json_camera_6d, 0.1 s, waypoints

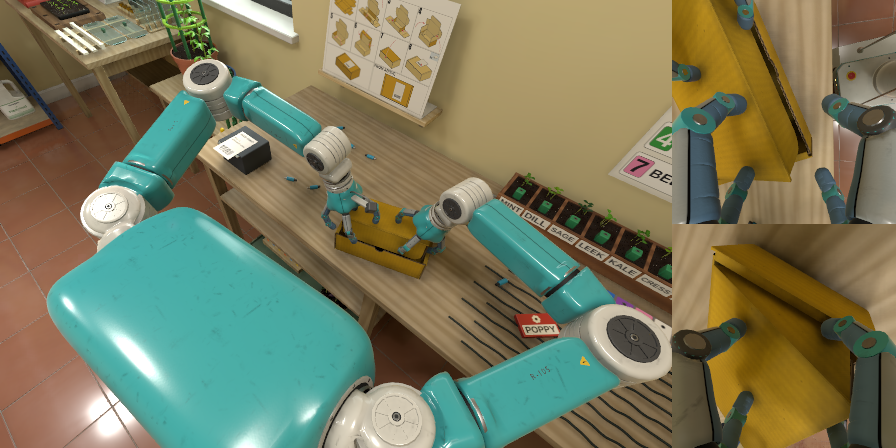R 190 27 787, -21 32 92, -68 63 -37, 88, tips 0 -49 123, 49 0 123, 0 52 123, -51 0 123. L 42 -4 767, 27 63 73, -6 77 -64, 85, tips 0 49 123, 49 0 124, 0 -49 123, -51 0 123. Base. Camera 733, 3 -61 -79
{"right": {"position": [0.190, 0.027, 0.787], "rotation": [0.706, 0.702, -0.087, -0.677, 0.635, -0.372], "gripper": 0.088, "thumb": [0.000, -0.049, 0.123], "index": [0.049, 0.000, 0.123], "middle": [0.000, 0.052, 0.123], "ring": [-0.051, 0.000, 0.123]}, "left": {"position": [0.042, -0.004, 0.767], "rotation": [0.960, -0.134, -0.244, -0.055, 0.768, -0.638], "gripper": 0.085, "thumb": [0.000, 0.049, 0.123], "index": [0.049, 0.000, 0.124], "middle": [0.000, -0.049, 0.123], "ring": [-0.051, 0.000, 0.123]}, "base": [0.000, 0.000, 0.000]}

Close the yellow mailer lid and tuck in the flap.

{"right": {"position": [0.190, 0.031, 0.789], "rotation": [0.706, 0.702, -0.090, -0.677, 0.632, -0.376], "gripper": 0.072, "thumb": [0.000, -0.050, 0.123], "index": [0.060, 0.000, 0.123], "middle": [0.000, 0.046, 0.123], "ring": [-0.049, 0.000, 0.124]}, "left": {"position": [0.044, 0.016, 0.757], "rotation": [0.958, -0.133, -0.254, -0.057, 0.780, -0.623], "gripper": 0.085, "thumb": [0.000, 0.049, 0.123], "index": [0.050, 0.000, 0.123], "middle": [0.000, -0.048, 0.123], "ring": [-0.050, 0.000, 0.123]}, "base": [0.001, 0.000, 0.000]}
